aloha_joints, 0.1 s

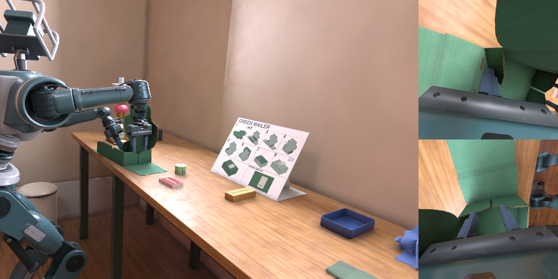R joints 102 22 -112 87 -79 73 -29, 503 -90 859, 3 0 -100, -100 2 -3, 50. L joints 45 36 -46 99 58 -77 50, 530 133 817, 32 -36 -87, 2 -92 39, 0. Torso joints 322. Base. Camera -311 -1382 1226, 69 70 -19, 72 -69 8
[0.791, 0.628, -0.808, 1.731, 1.018, -1.352, 0.866, 0.00, 1.772, 0.393, -1.957, 1.511, -1.382, 1.271, -0.498, 0.45, 0.322, 0.000, 0.000, 0.000]

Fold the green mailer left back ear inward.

[0.837, 0.555, -0.906, 1.744, 0.816, -1.358, 0.978, 0.00, 1.739, 0.387, -1.969, 1.495, -1.376, 1.261, -0.511, 0.44, 0.321, 0.000, 0.000, 0.000]
